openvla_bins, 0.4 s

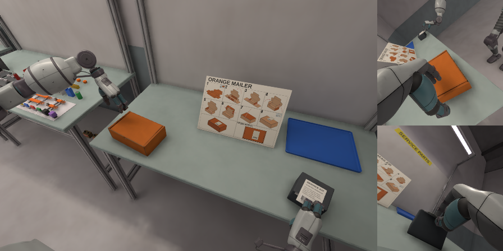R 433 291 664, 62 -19 76, 25 -87 -43, 0, tips 21 45 153, 30 66 154, 6 65 155. L -397 -105 986, -4 66 75, -87 -39 30, 80, tips 21 -8 154, 30 -108 155, 6 -108 154. Base. Camera 772, -3 -71 -71

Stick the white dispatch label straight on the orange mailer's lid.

125 129 125 128 128 128 0 128 131 127 128 126 127 129 126 127 128 128 128 128 128 128 171 128 128 128 128 128 128 128 128 128 128 128 128
